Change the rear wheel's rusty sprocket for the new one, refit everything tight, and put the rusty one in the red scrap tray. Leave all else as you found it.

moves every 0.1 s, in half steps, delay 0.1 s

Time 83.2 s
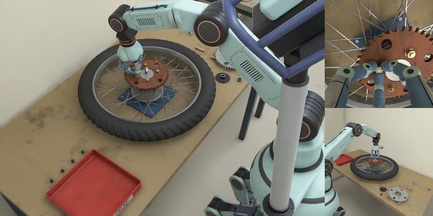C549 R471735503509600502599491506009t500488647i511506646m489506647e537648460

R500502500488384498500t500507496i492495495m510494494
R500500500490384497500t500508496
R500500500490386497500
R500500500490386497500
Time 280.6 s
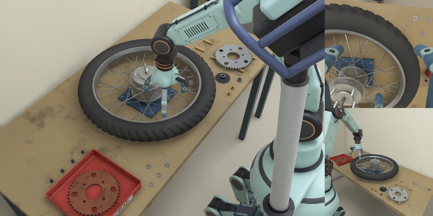C549 R502724461499600500412499453134t500425647i565538646m435538647e570615436

R573500593502496498500
R572500591502496498500
R571500592502496498500
R570500590502496498500
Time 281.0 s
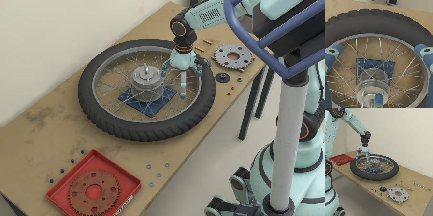C549 R518724481500600499413499450134t500425647i565538646m435538647e576613439

R571502592502494500500
R571504592502494500500
R571512592502494498500
R571520592502494498500
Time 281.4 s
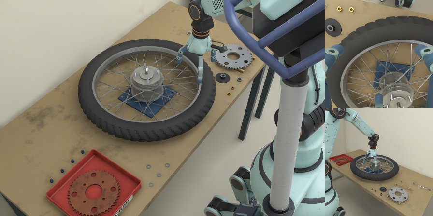C549 R533725501499600499416499446134t500425647i565538646m435538647e578614443

R568528590502492498500
R566532588502490498500
R566536588502490498500
R568538588502490500500
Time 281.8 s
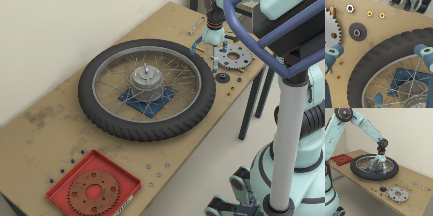C549 R548731521500600500420500441134t500425647i565538646m435538647e577618454

R568538586502488500500
R568538588502486498500
R566538588502484498500
R566538588502482500500
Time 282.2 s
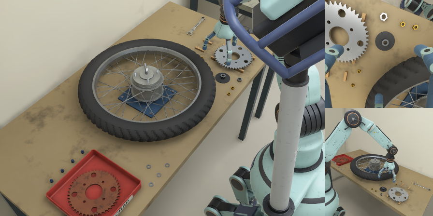C549 R563739540500600500426500433134t500425647i565538646m435538647e578626468

R566536584502482500500
R563534579502482500500
R556532573502484500500
R549530564502488498500
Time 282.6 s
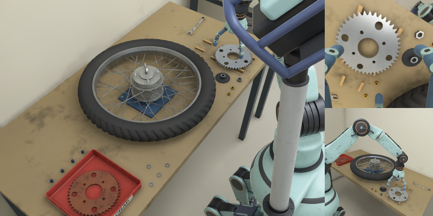C549 R577746558499600500436499423134t500425647i565538646m435538647e583636483

R541528553500492498500
R532524542
R522524529502502500500
R512522515
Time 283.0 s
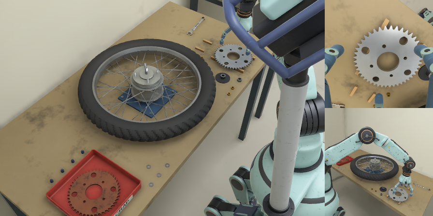C549 R585752569500600499439499420134t500425647i565538646m435538647e587646493

R503514506
hold
hold
hold
R500512500
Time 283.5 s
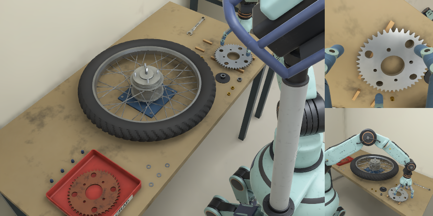C549 R586755570500600500439500421134t500425647i565538646m435538647e588649495

R500524500
R498530498500498500500
R498530498
R498528500
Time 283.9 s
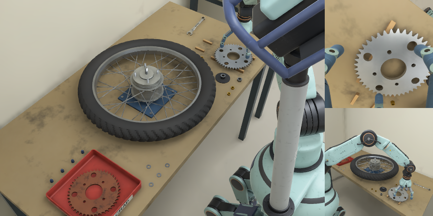C549 R586759570500600500439500421134t500425647i565538646m435538647e588651496

R498528500
R500524500
R500516500
R500508500
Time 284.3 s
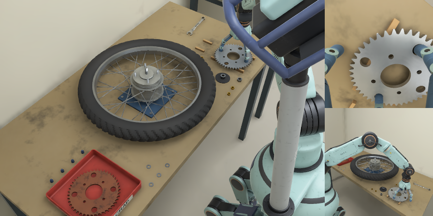C549 R586765570500600500439500420134t500425647i565538646m435538647e587654498

hold
hold
Rt500506500i495497500m504497500
hold
R500502500t500505500i495497500m504497500
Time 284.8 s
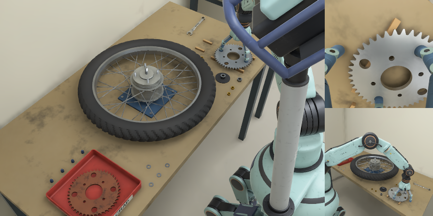C549 R586766570500600500439500420129t500428647i563536646m437536647e587654498

Rt500502500i500500501m501500500
Rm500500501
R500500500t500501500i500500501
Rt500502500
Rt500503500i500501500m500501500
Rm499501500
hold
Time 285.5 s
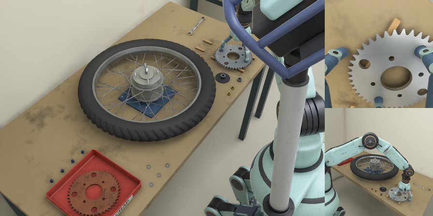C549 R586766570500600500439500420125t500434647i563537647m437536647e587654498

Rt500501500
Ri501500500
Ri494496501m506496501
Rt500516501i474484502m526485502
Rt500501500i497498500m503498500
Ri502502499m497502499
Rt500504501i483493502m516493502
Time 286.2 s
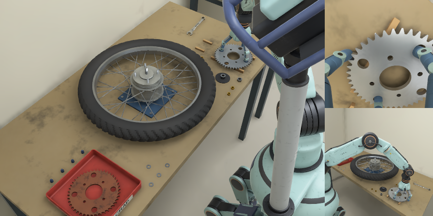C549 R585766570500600500439500420116t500441647i561533647m439533647e587654498

Rt500526498i458477497m542477497
Rt500544492i438465484m562465484
Rt500543491i437466482m564466482
hold
hold
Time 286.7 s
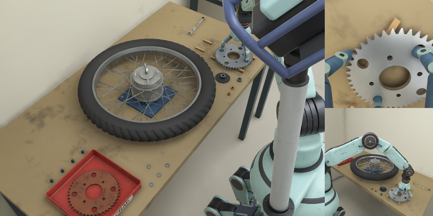C549 R586766570500600500439500421113t500442648i559532647m440532647e587654498

Ri437467482
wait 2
R500496500
R500494500
R500490500
R500486500
R500482500
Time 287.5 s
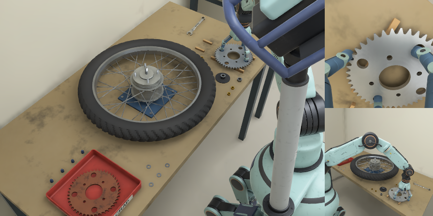C549 R586766570500600500439501421113t500442648i559532647m440532647e587654498

R500480500i437469482m564468482
R500476500
R500468500498498502500
R500468498
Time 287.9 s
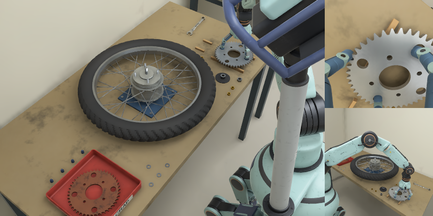C549 R586762570501600501440501420113t500442648i559532647m440532647e587652497

R500474498496500503500
R500482498
hold
hold
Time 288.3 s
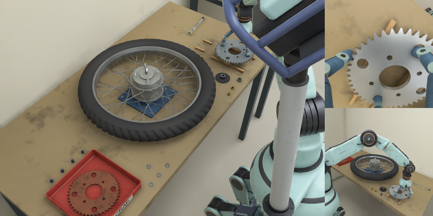C549 R586759570500600500440500420113t500442648i559532647m440532647e588650496

R500494500i436470482
R498492498
R491480493
R480468488
R469456482498504502500
R460448475498506502500
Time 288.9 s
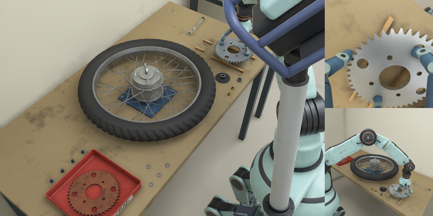C549 R583756569500600500440500420113t500442648i559532647m440532647e587648494

R452440470498508500500
R445434465498506500500
R441428463498504502500
R437424462496504503500
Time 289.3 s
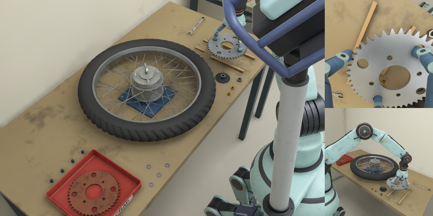C549 R573744563500600500436501423113t500442648i559532647m440532647e582640486

R435424462496504503500
R432428460496504501500
R430440457
R424452456498500502500
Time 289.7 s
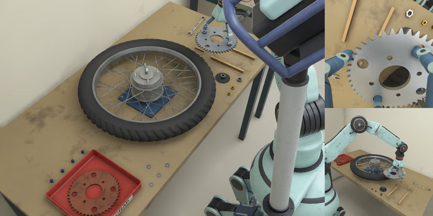C549 R559729554500600500434500425113t500442648i559532647m440532647e578632477

R417470452i436471482m565468482
R413482449498498502500
R413492449
R415496449496498503500
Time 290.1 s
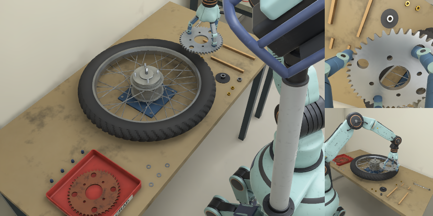C549 R541723543501600500434500425113t500442648i559532647m440532647e572628469

R415498449496496503500
R413498449
R413498449498498502500
R413496449498498502500
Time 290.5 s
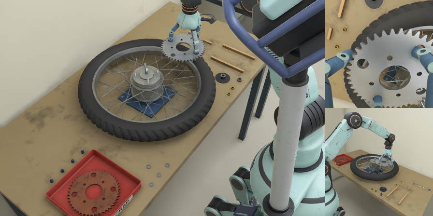C549 R522724532501600499436500424113t500442648i559533647m440532647e566628465

R417496450
R423496454
R430496459
R435496462t500541491i435470481m565469481
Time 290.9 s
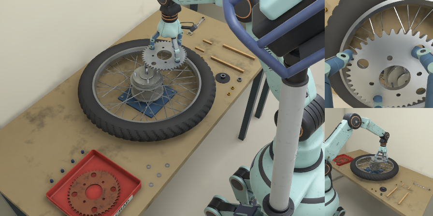C549 R504724521501600499436500423113t500442648i559533647m440532647e559631462

R443500467
R452506470497496504500
R463514479499494504500
R476522485498496502500
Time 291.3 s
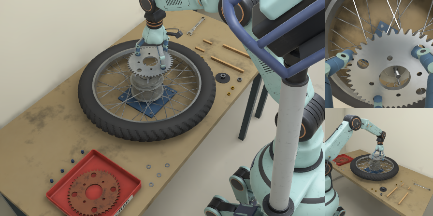C549 R491726513501600499437500422113t500443648i559533647m440533647e553634461

R489524491
R498518498498498502500
R502508500
hold
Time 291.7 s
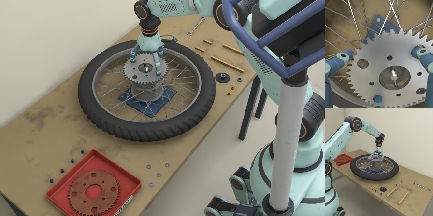C549 R487732511501600499439500421113t500443648i559533647m440533647e550636461

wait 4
R502492500
Rt500540492m565470482
hold
hold
R500498500
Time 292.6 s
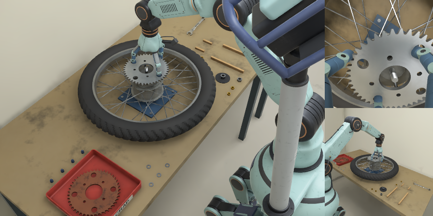C549 R487732511500600499439500421113t500443648i559533647m440533647e550636461

R502500500
R502502500
R500502500
R500500500498498502500
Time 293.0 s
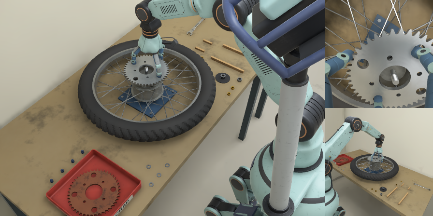C549 R488734511500600499439500421113t500443648i559533647m440533647e550637462

R500498500498496502500
R502496498498502502500
R502496498498506500500
R500494498498502500500
